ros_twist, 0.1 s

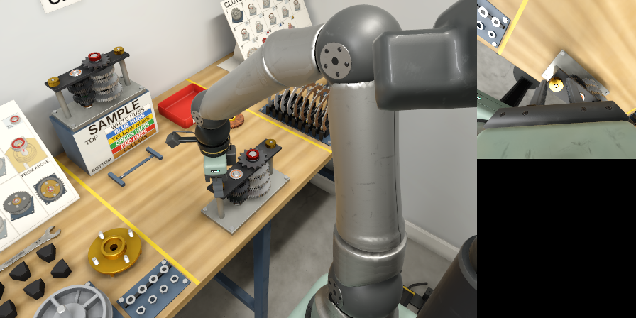R 431 -53 130, 0 0 -100, 70 -71 0, 38. Base. Camera -32 361 816, 49 -52 -70, -75 -66 -3

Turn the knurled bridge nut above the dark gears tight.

twist: {linear: {x: -0.009, y: 0.004, z: 0.003}, angular: {x: 0.00, y: -0.01, z: 1.90}}
gripper: {position: 0.038}
cmd_vel: {linear: {x: 0.000, y: 0.000}, angular: {z: 0.00}}
